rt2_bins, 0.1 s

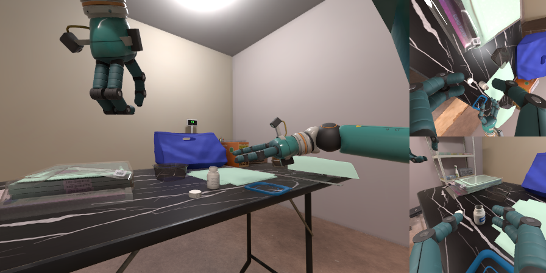R 491 -393 87, 64 73 -23, 75 -66 -1, 53, tips 0 -36 145, 12 34 146, -12 34 146. L 513 -119 194, 44 -33 -83, 65 -52 55, 44, tips 0 32 136, 12 -29 130, -12 -29 130. Camera 158 -50 127, 83 -56 4, -56 -83 0

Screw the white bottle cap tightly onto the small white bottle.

0 129 129 126 128 128 128 134 128 128 128 128 128 128 128 128 128 128 112 116 121 146 153 171 128 129 129 128 128 128 128 128 128
